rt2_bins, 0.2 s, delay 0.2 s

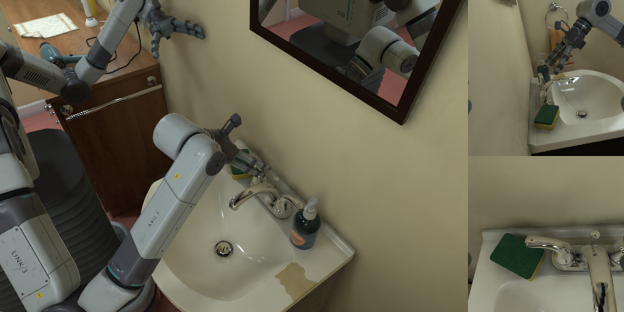R 528 -387 171, 73 13 -67, 7 -99 -11, 126, tips 0 -75 146, 12 74 147, -12 74 147. L 567 -1 280, -7 -99 -7, -97 8 -21, 126, tips 0 75 145, 12 -74 147, -12 -74 147. Camera 192 -834 735, 39 57 -72, 82 -57 0

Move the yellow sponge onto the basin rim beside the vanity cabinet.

0 132 146 113 123 137 106 0 128 128 128 128 128 128 128 128 128 128 128 128 128 128 128 0 128 128 128 128 128 128 128 129 128
